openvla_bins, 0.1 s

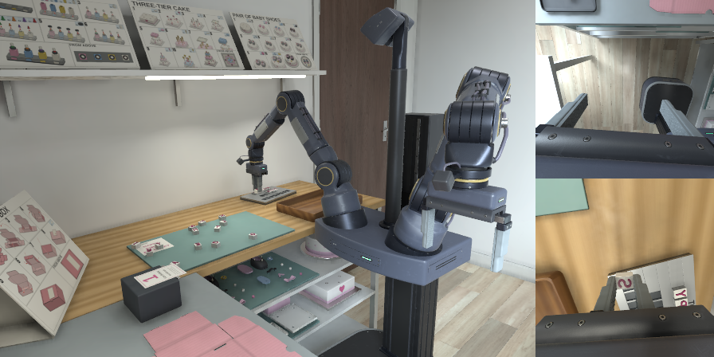R -49 48 1763, 4 97 23, -62 -16 77, 25. L 335 127 646, 4 97 24, -58 -17 80, 110. Base. Camera 1339, -4 -97 -23

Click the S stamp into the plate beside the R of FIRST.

134 126 147 128 121 127 0 128 128 128 128 128 128 255 128 128 128
